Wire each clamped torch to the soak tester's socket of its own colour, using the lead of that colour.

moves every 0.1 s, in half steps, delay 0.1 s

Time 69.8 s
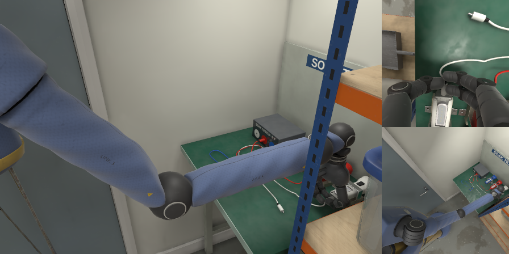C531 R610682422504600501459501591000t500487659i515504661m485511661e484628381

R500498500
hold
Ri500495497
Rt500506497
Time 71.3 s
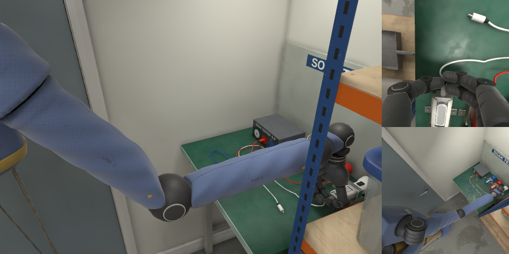C531 R609682422504600501459501591000t500487660i515504661m485511660e483629381

Rt500510494i500492495m500492496
Rt500507495i500494496m500494497
Rt500505497i500496498m500496498
R496496498
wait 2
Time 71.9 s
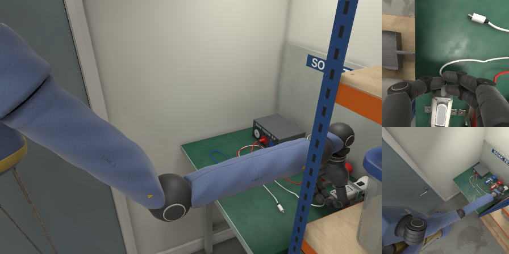C531 R609681422504600501459501591000t500487660i515504661m485511660e483630381

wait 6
Rt500505497i500497497
Rt500502498i500502498m500499499
Rt500497499i500510499m500504500
Rt500494499i500513499m500506499
Rm500506499
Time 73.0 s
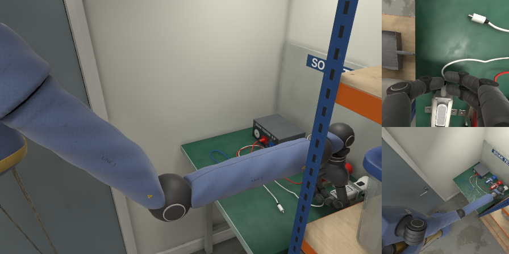C531 R609681422504600501459501591004t500485659i515509660m485513660e483630381

Rm500504500
hold
hold
R494488500501502498500t500497500i500503500m500503500
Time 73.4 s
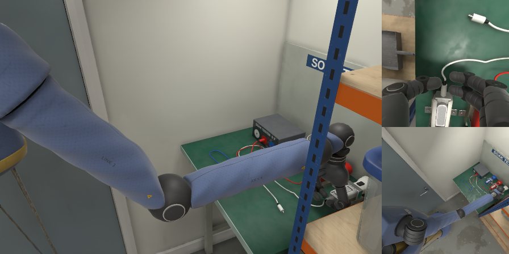C531 R609682422504600501459501591015t500481659i515517660m485518660e483630380

R484468496503506497500
R472452495506516491500
R458446498511534483500
R448454501516548476500
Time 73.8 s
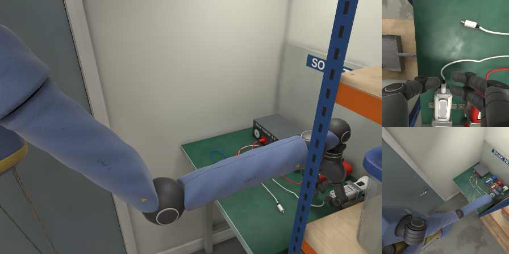C531 R606675422509600504467499594020t500478659i515520660m485520660e478632380

R447470502521556474500
R451486504525556476500
R453496505527558481500
R455500505527560487500
